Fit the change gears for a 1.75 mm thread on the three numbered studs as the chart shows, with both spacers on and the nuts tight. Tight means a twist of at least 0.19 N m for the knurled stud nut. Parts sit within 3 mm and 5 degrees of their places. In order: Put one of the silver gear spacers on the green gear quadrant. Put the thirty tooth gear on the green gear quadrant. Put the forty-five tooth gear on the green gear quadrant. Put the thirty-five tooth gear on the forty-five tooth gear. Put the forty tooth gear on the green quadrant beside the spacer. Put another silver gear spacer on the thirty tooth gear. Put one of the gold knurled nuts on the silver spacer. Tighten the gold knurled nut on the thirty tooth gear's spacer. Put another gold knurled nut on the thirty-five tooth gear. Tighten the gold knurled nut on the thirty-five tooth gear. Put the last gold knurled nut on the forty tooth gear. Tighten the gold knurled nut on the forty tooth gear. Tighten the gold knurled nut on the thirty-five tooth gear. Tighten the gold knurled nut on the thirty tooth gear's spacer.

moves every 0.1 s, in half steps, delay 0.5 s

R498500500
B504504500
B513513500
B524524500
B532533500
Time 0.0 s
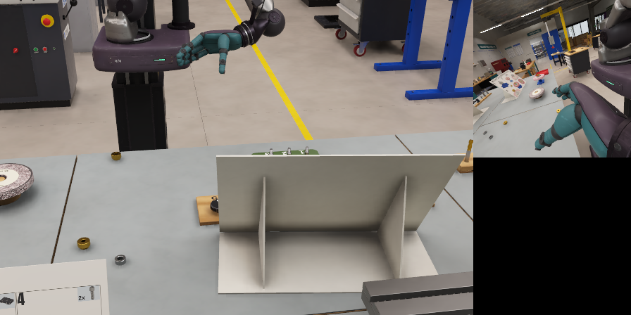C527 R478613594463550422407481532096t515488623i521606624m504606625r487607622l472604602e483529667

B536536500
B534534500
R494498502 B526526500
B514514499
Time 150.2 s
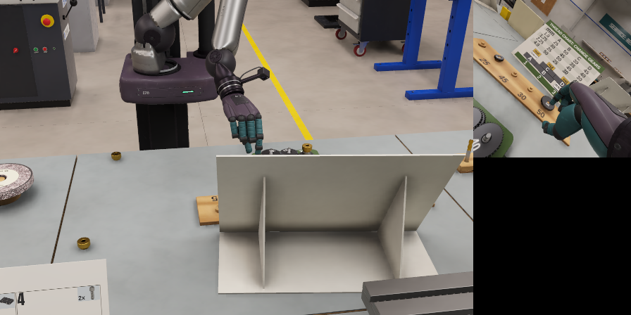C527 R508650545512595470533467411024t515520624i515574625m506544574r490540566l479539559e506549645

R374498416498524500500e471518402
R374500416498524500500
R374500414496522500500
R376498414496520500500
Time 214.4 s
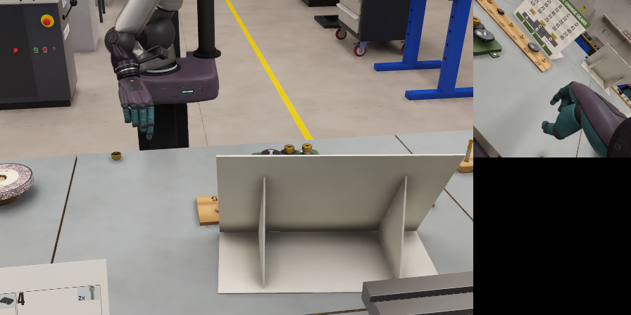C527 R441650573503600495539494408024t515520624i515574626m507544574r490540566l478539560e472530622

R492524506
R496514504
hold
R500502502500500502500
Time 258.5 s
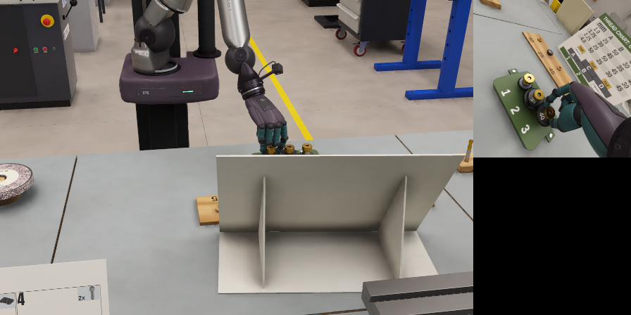C527 R523660569500600500560500420002t501534624i529557625m507545569r490542562l479541555e489535635

Rt514511496
Rt513513496i494487495
Rt513514495i496486494
Ri497486494
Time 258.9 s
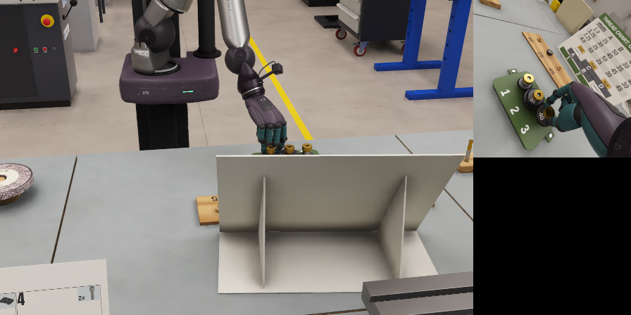C527 R523660569500600500560500420003t503533624i527558626m507545569r490542562l479541555e489535635

hold
Rt502499500i498502500
Rt501496500i499505500
Rt499496500i500505500
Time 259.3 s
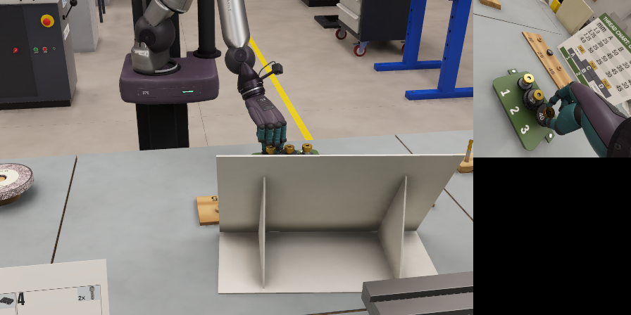C527 R523660569500600500560500420009t510529625i520561626m507545569r490542562l479541555e489535635

Rt495498500i505502500
Rt489502500i511498500
Rt485506500i513494500
Rt489508500i510493500
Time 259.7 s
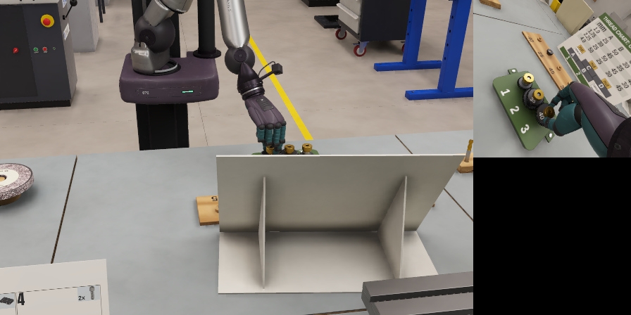C527 R523660569500600500560500420012t515527625i516563626m507545569r490542562l479541555e489535635

Rt497509499i503491499
Rt507512499i496488497
Rt511514498i492485495
Rt513509499i493488496
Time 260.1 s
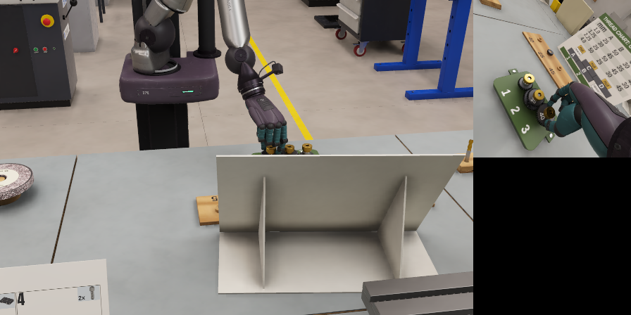C527 R523660569500600500560500420014t508525625i524565626m507545569r490542562l479541555e489535635

Rt513509499i494489496
Rt513509498i494489495
Rt513510497i494488495
Rt513511496i493488494
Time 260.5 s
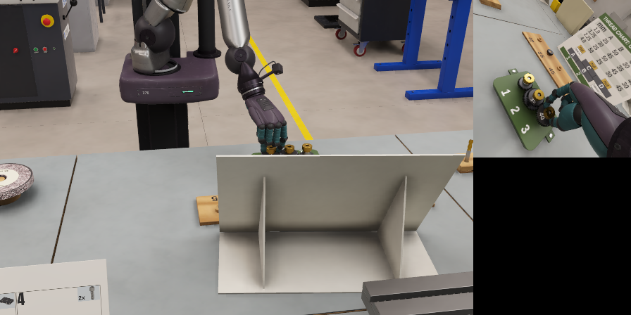C527 R523660569500600500560500420001t502534624i529557625m507545569r490542562l479541555e489535635

Rt513512496
Rt513514495i495487494
Ri497486495
Rt510516495
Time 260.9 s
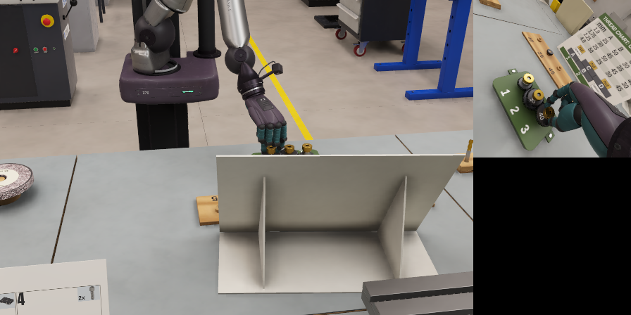C527 R523660569500600500560500420004t504532625i526559626m507545569r490542562l479541555e489535635

Rt503499500i497501500
Rt502497500i498504500
Rt501495500i499505500
Rt497497500i502503500
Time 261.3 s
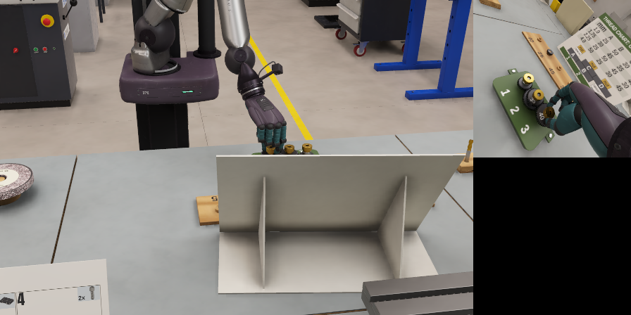C527 R523660569500600500560500420009t511529624i519562625m507545569r490542562l479541555e489535635

Rt491500500i508500500
Rt486505500i513495500
Rt487507500i513493500
Rt494509499i507492499
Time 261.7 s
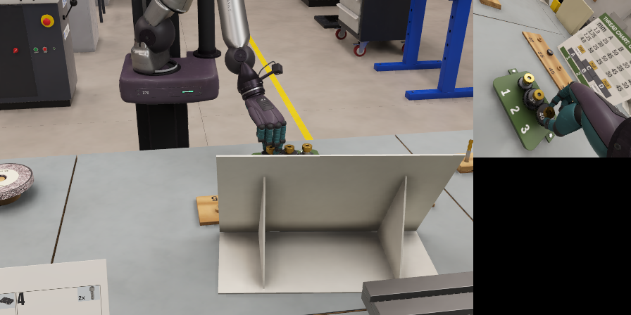C527 R523660569500600500560500420013t515526624i516565626m507545569r490542562l479541555e489535635

Rt503511499i498489498
Rt510514498i493486495
Rt511514498i492486495
Rt513509499i494489496
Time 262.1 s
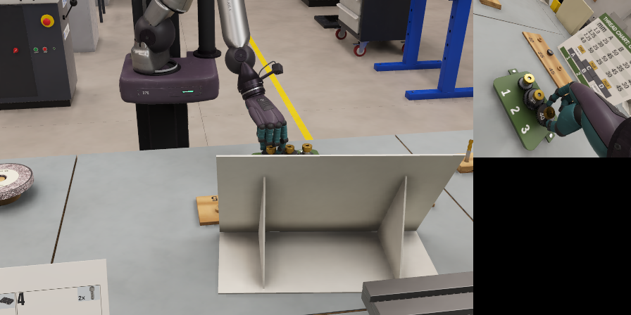C527 R523660569500600500560500420013t504526625i526564626m507545569r490542562l479541555e489535635

Ri494489496
Rt513510498i494489495
Rt513511497i493488495
Rt513512496i493488494
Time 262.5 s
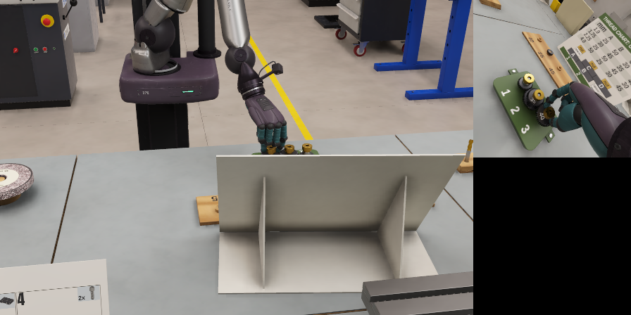C527 R523660569500600500560500420002t502534624i529557625m507545569r490542562l479541555e489535635

Rt513513495
Rt513515495i495486494
hold
Ri498485495
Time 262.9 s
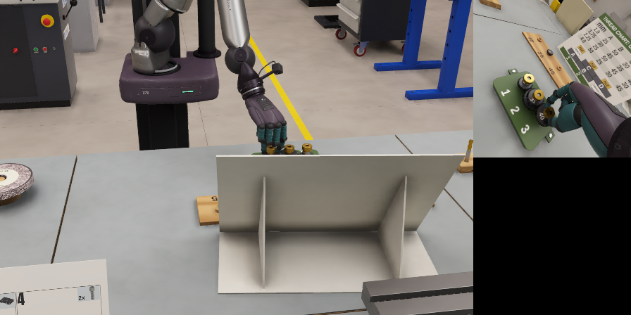C527 R523660569500600500560500420004t505532625i526558626m507545569r490542562l479541555e489535635

Rt502498500i498503500
Rt501496500i499505500
Rt498496500i501505500
Rt493498500i506502500
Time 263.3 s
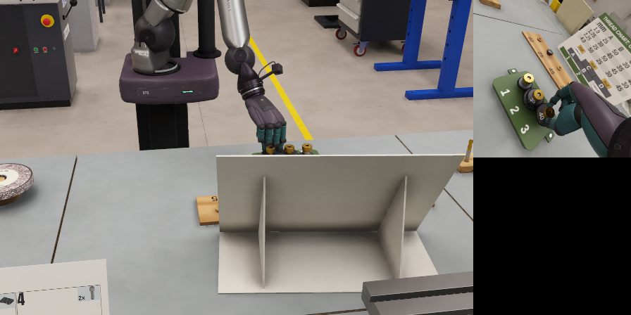C527 R523660569500600500560500420009t512529624i518562625m507545569r490542562l479541555e489535635

Rt488502500i512497500
Rt486506500i514494500
Rt490508499i509492499
Rt499510499i501491498
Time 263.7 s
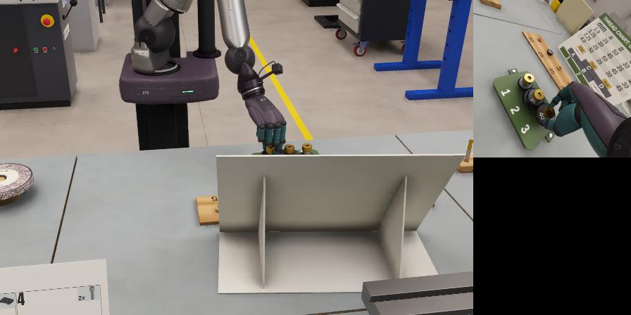C527 R523660569500600500560500420014t515526625i515565625m507545569r490542562l479541555e489535635

Rt508513499i495487497
Rt512515498i492485496
Rt513509499i494489497
R498500502i494489496
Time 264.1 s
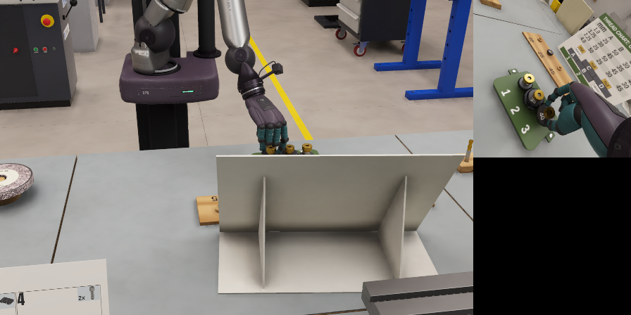C527 R523660569500600500560500420011t502528625i529563626m507545569r490542562l479541555e489535635

Rt513510498i494489495
Rt513511497
Rt513512496i493488494
Rt513513495
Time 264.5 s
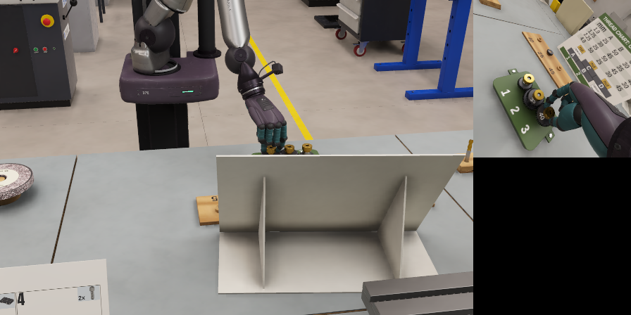C527 R523660569500600500560500420002t502534624i528557626m507545569r490542562l479541555e489535635

Rt513514495i494487494
Rt512515495
Ri498485495
Rt503499500i498501500
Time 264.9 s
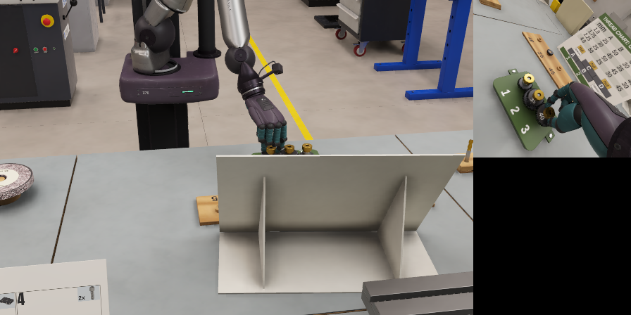C527 R523660569500600500560500420005t505531625i525559626m507545569r490542562l479541555e489535635

Rt501496500i499504500
Rt499496500i500505500
Rt496497500i505503500
Rt490501500i510499500
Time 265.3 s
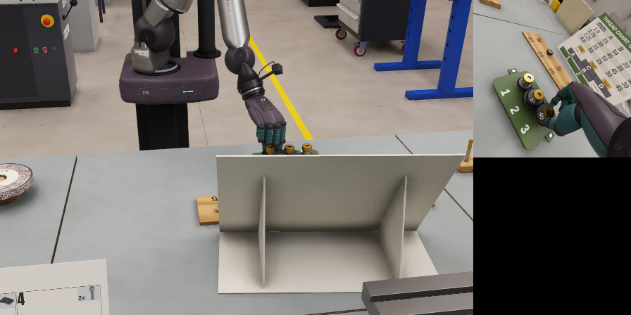C527 R523660569500600500560500420010t513528624i517562625m507545569r490542562l479541555e489535635

Rt486505500i514495500
Rt487507500i512493500
Rt495509499i504492499
Rt505512499i497488498
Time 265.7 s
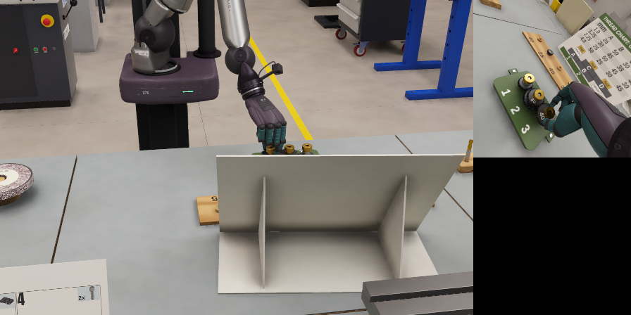C527 R523660569500600500560500420015t515525624i515566625m507545569r490542562l479541555e489535635

Rt511515498i492485495
Rt513510499i493488496
Rt513509499
Ri494489495
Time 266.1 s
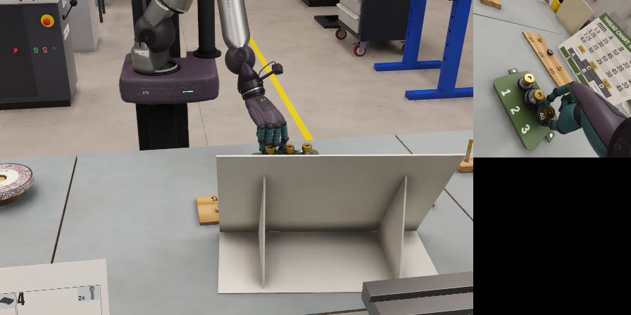C527 R523660569500600500560500420007t499530624i531560625m507545569r490542562l479541555e489535635

Rt513510498i494489495
Rt513511497i493488495
Rt513512496
Rt513513495i494487494
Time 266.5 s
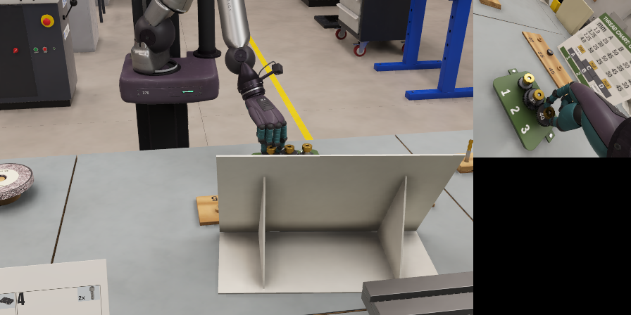C527 R523660569500600500560500420002t502534624i528557625m507545569r490542562l479541555e489535635

Rt513514495
Ri497485494
Rt505500500i497500500
Rt502497500i498503500
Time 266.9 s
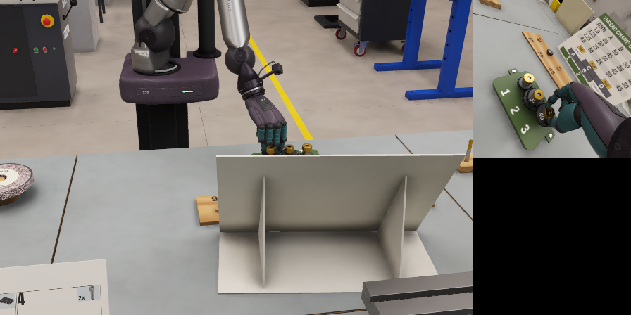C527 R523660569500600500560500420006t506531625i524560626m507545569r490542562l479541555e489535635

Rt500496500i499505500
Rt498497500i502503500
Rt492499500i507501500
Rt487503500i512497500
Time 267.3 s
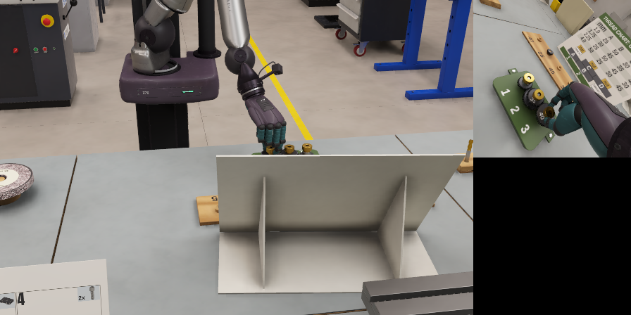C527 R523660569500600500560500420010t514528624i517562625m507545569r490542562l479541555e489535635

Rt486507500i513494500
Rt492508499i508492499
Rt501511499i500490498
Rt509514498i494486496
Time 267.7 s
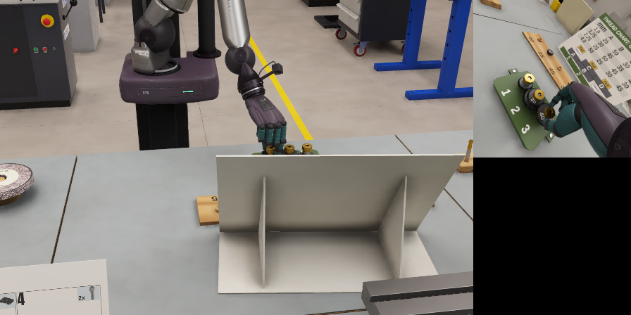C527 R523660569500600500560500420016t514524625i517566626m507545569r490542562l479541555e489535635

Rt512515498i492485495
Rt513509499i494489496
Ri494489496
Rt513510498i494489495
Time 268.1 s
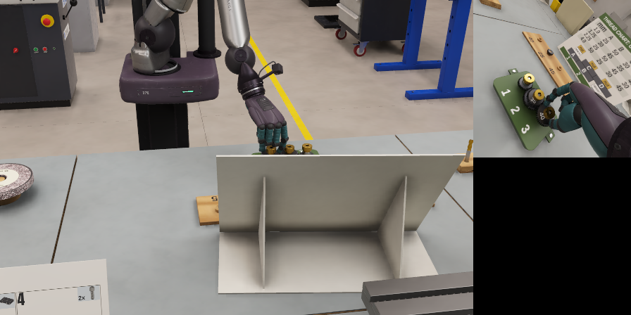C527 R523660569500600500560500420006t500531624i530560625m507545569r490542562l479541555e489535635

Rt513511497i494489495
Rt513512496i493488494
Rt513513496
Rt513514495i495486494
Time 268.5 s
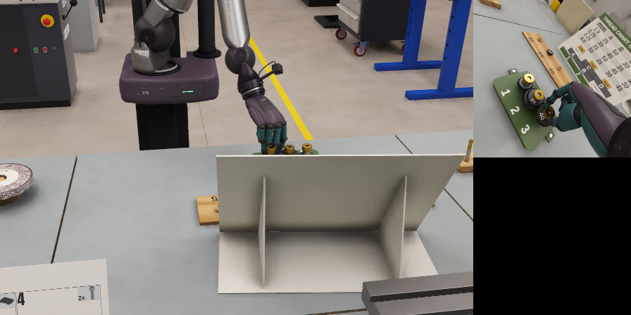C527 R523660569500600500560500420002t503533624i527557625m507545569r490542562l479541555e489535635

Ri497485495
Ri499485495
Rt503499500i499502500
Rt500496500i500504500
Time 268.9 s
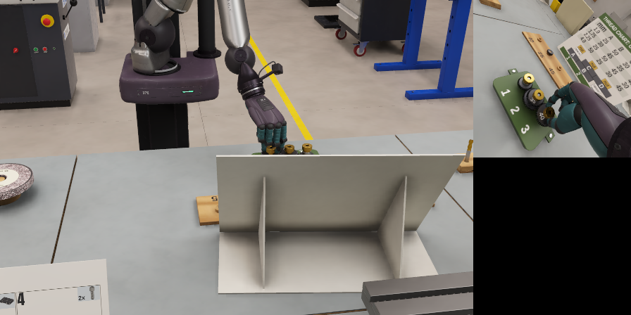C527 R523660569500600500560500420007t507531624i522561626m507545569r490542562l479541555e489535635

Rt499496500i501505500
Rt494498500i505502500
Rt489501500i511499500
Rt485506500i513494500
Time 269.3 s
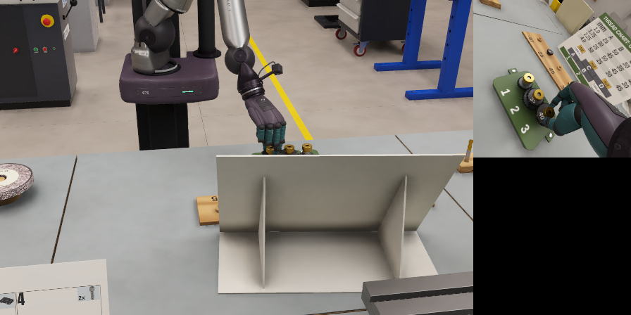C527 R523660569500600500560500420010t516528625i515562625m507545569r490542562l479541555e489535635

Rt489508500i510492500
Rt497510499i503491499
Rt507513499i496488497
Rt511514498i492485495
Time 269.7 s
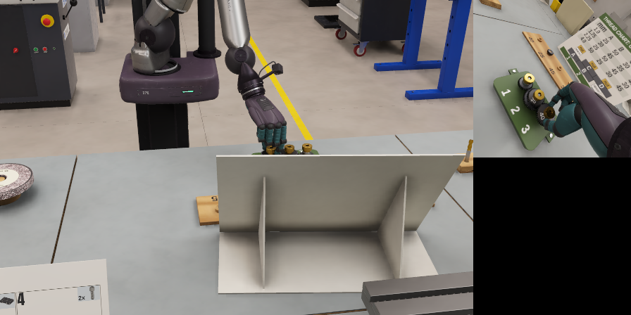C527 R523660569500600500560500420016t512525625i519567626m507545569r490542562l479541555e489535635

Rt513509499i493488496
Ri494489496
Rt513509498i494489495
Rt513510497i494488495
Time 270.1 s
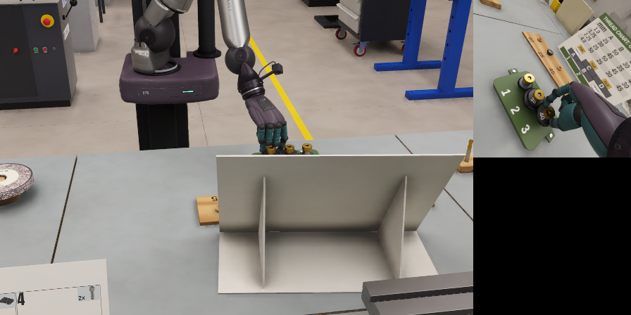C527 R523660569500600500560500420003t500533624i530558625m507545569r490542562l479541555e489535635

Rt514511496i494488494
Ri494487494
Rt513514495
Ri496486494
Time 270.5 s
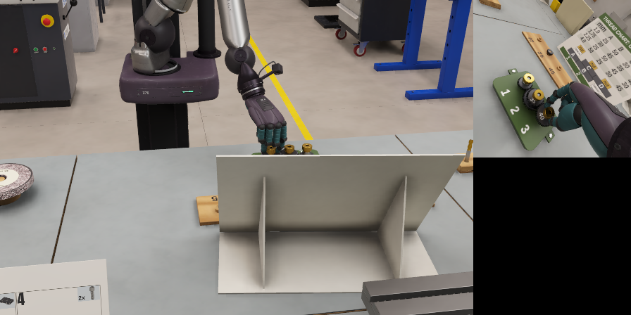C527 R523660569500600500560500420003t503533625i527558626m507545569r490542562l479541555e489535635

Rt510516495i498485495
Rt503499500i497501500
Rt501497500i499504500
Rt500496500i500505500
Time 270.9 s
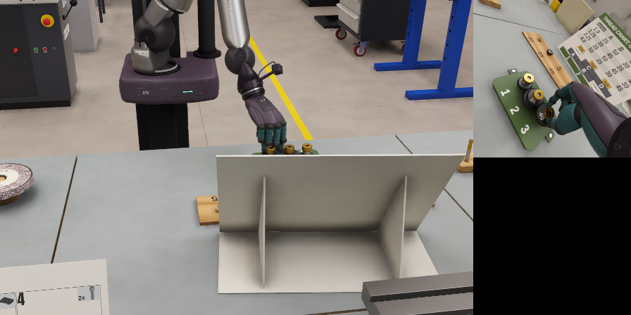C527 R523660569500600500560500420008t509530624i521561626m507545569r490542562l479541555e489535635

Rt497497500i503503500
Rt491500500i508500500
Rt486504500i513495500
Rt487507500i513493500
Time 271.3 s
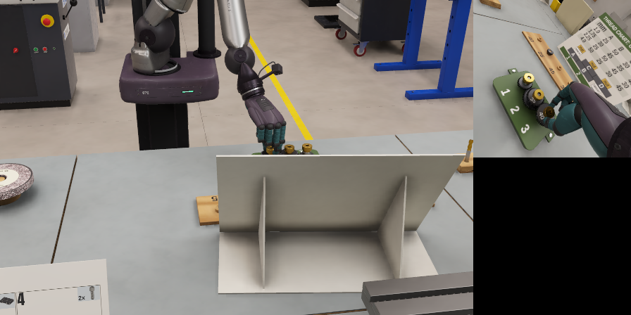C527 R523660569500600500560500420011t515527625i515563626m507545569r490542562l479541555e489535635

Rt494509499i507492499
Rt503511499i498489498
Rt510514498i493486496
Rt511514498i492486495
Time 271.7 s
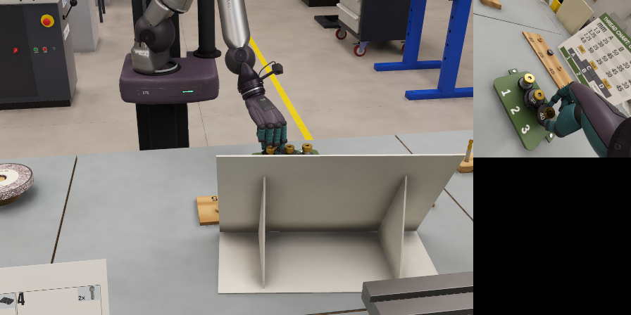C527 R523660569500600500560500420016t509525625i521566626m507545569r490542562l479541555e489535635

Rt513509499i494489496
Ri493489496
Rt514509498i494489495
R498500502t513511497i493488495
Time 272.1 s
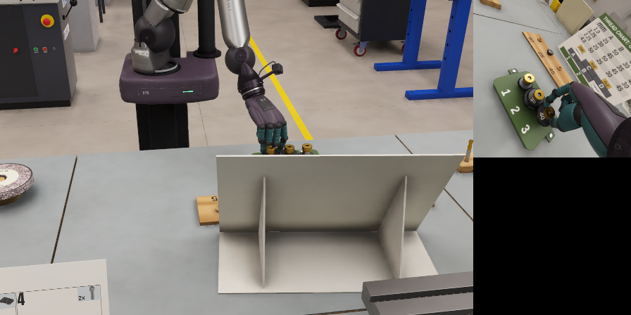C527 R523660569500600500560500420002t501534624i529557625m507545569r490542562l479541555e489535635

Rt512513496i494488494
Rt512514495i494487494
Rt511515495
Rt510516495i498485495
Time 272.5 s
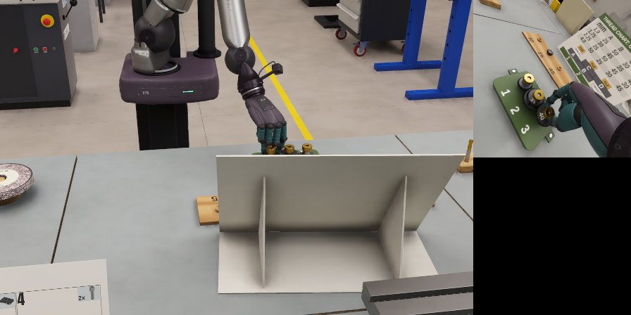C527 R523660569500600500560500420004t504532625i526558626m507545569r490542562l479541555e489535635

hold
Rt502498500i498503500
Rt501495500i499505500
Rt500496500i501505500
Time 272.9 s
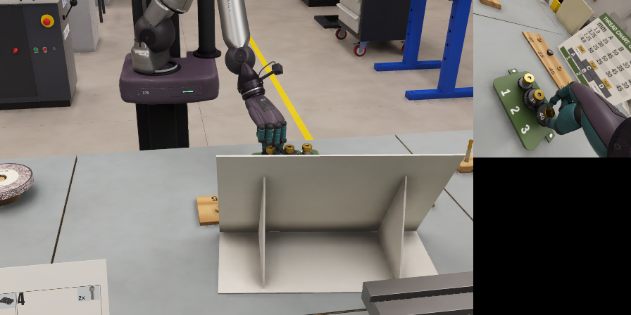C527 R523660569500600500560500420009t511529625i519562626m507545569r490542562l479541555e489535635

Rt494498500i506502500
Rt488503500i511497500
Rt485506500i513494500
Rt490508499i509492499
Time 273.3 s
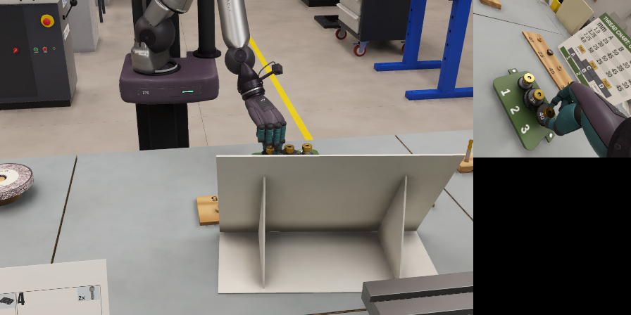C527 R523660569500600500560500420012t514527625i516563626m507545569r490542562l479541555e489535635

Rt500510499i502491498
Rt508513499i495487497
Rt512515498i492485496
Rt513509499i493489496
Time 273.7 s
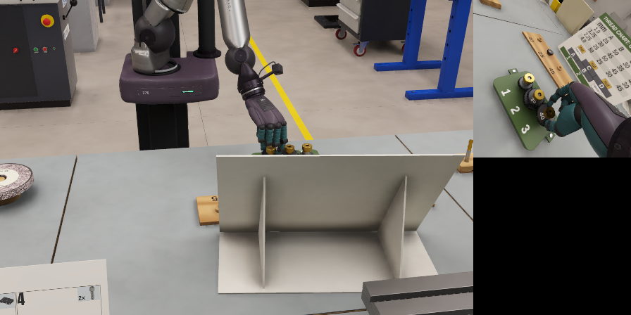C527 R523660569500600500560500420014t506525625i524565626m507545569r490542562l479541555e489535635

hold
Rt513510498i494489495
Rt513511497i494489495
Rt514511497
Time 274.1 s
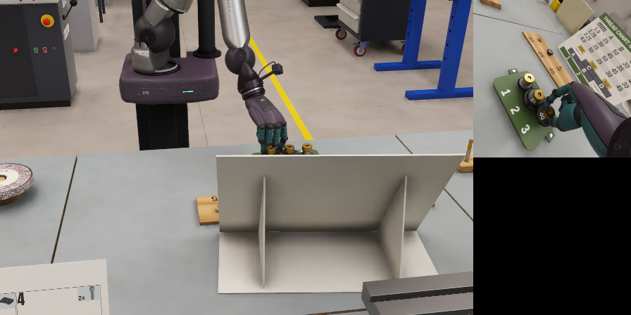C527 R523660569500600500560500420002t502534624i529557625m507545569r490542562l479541555e489535635

Rt514512496i494488495
Rt514514496
Rt514515495i496486494
Ri498486495
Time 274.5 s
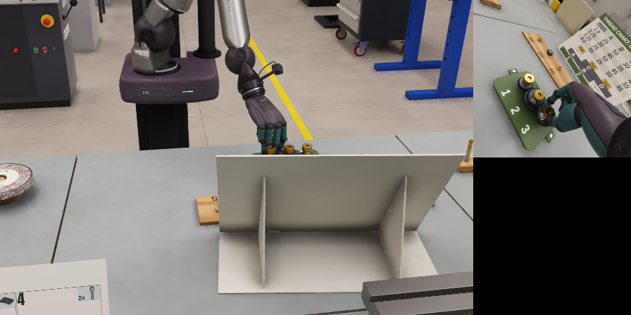C527 R523660569500600500560500420004t504532625i526558626m507545569r490542562l479541555e489535635

Rt508513496i499488495
Rt506505498i499496498
Rt505496500i498504500
Rt505495500i498505500
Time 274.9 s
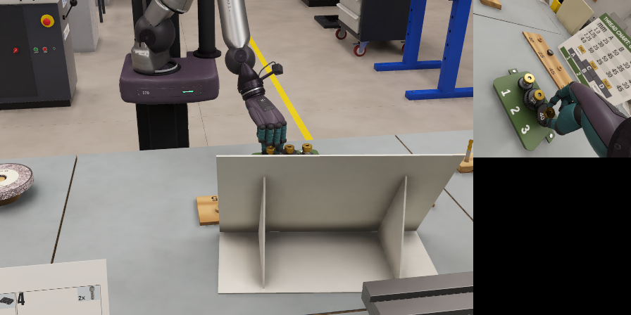C527 R523660569500600500560500420008t508530624i519561626m507545569r490542562l479541555e489535635

Ri499504500
hold
hold
hold
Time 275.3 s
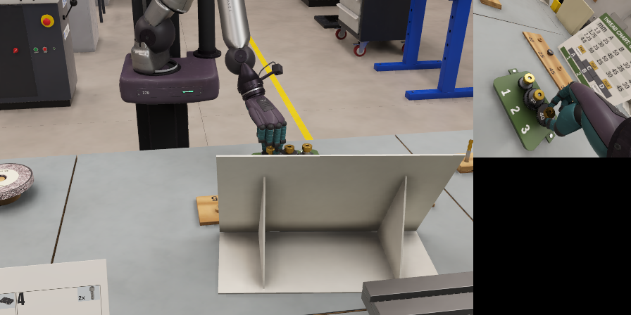C527 R523661569500600500560500420010t510528624i517562625m507545569r490542562l479541555e489535635

Rt500501500m500500501
Ri500502500m499500502r500500502l500500502
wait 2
Rt500496501i499507501m500500501
Rt500484503i499515502m500500501
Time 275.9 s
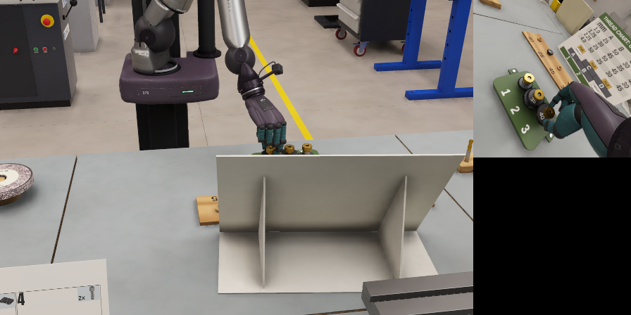C527 R523660569500600500560500420017t515524624i515567625m507545570r490542562l479541556e489535635

Rt500476502i499529501m500500502r500499501l500499501
Rt501473499i500527498
Rt501480497i501519497m500499502l500499502
Rt500485497i501510497r500499501
hold
Ri500504499
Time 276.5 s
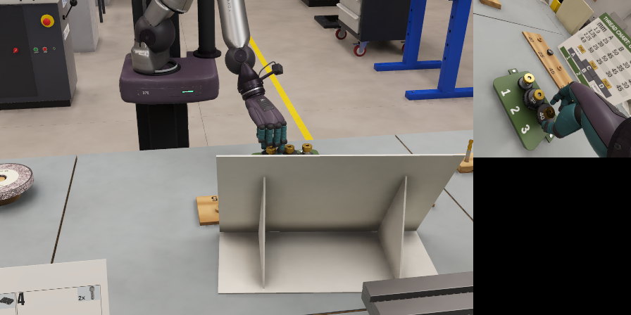C527 R523660569500600500560500420031t515515626i515579627m506545572r490542564l479541557e489535635

Rt500505501i500496501
Rt500516500i500488501
R498500502500498500500i500486501
R498500502500496500500t500512495i500488495
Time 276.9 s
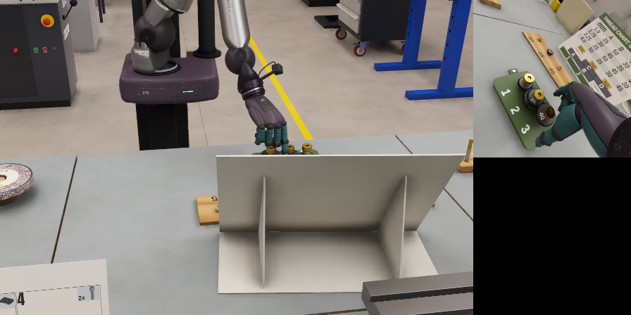C527 R523660569500600500560500420068t515490624i515603625m506544574r490541565l478539559e489535635

R498500502500494500500t500510490i500489487
R498498500500494500500t501511484i501488483e498500496
R498498500500492500500t501511487i501490487e498500494
R498498502500490500500t501511492i501490494
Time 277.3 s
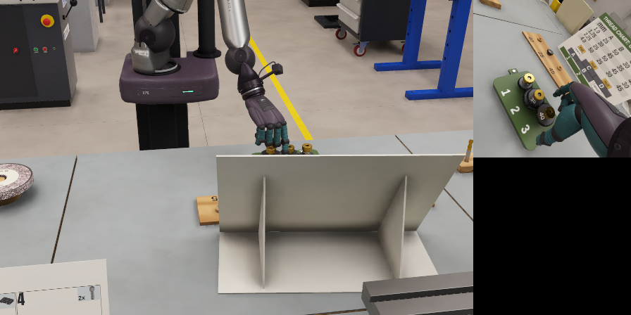C527 R523660569500600500560500420056t515498624i515596626m506544574r490540566l478539559e489535635

R498498502500488500500t499502499i499500501
R498498502500488498500t500503499i500498500
R496498502500486498500i500498499
R496500502500486500500t501501499
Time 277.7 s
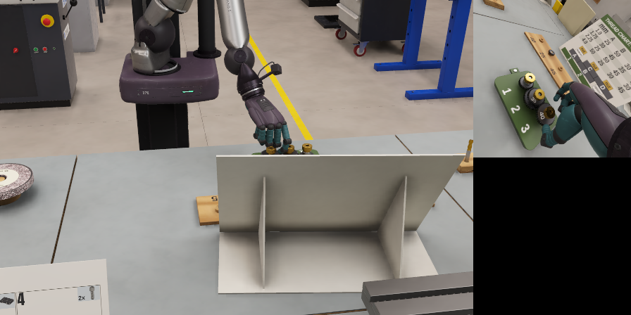C527 R523661569500600500562500422033t516513612i516579611m506544574r490540566l478539559e489535634

R498498502500486500500t500500499
R498498502500486500500t500503499i501495499m500500498r500500498l501500498
R498498502500486500500t500501500i500499500m500499500r500500501l501500500
R498500502500486500500t500502499i500497499m500500499r500500499
